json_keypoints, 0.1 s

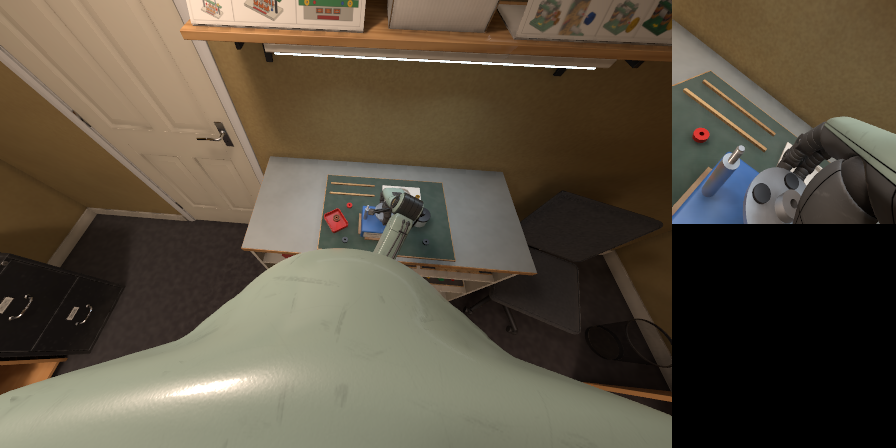R 579 -177 139, 1 0 -100, 100 -5 1, 78, tips 20 8 149, 31 104 150, 8 106 150, -13 52 68. Camera 95 2 915, 47 2 -88, 4 -100 0
{"arm": {"points": [577.5, -177.4, 258.7, 529.7, -175.2, 138.2, 628.0, -179.8, 139.3], "thumb": [20.0, 7.6, 149.0], "index": [31.3, 104.0, 150.4], "middle": [7.6, 106.3, 149.8], "ring": [-13.3, 51.8, 67.8]}}

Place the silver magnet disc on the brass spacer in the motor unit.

{"arm": {"points": [577.5, -177.3, 244.6, 537.2, -175.6, 124.1, 620.6, -179.5, 125.1], "thumb": [20.0, 34.6, 147.0], "index": [30.0, 92.4, 150.2], "middle": [8.6, 90.3, 147.8], "ring": [-13.3, 51.9, 67.8]}}
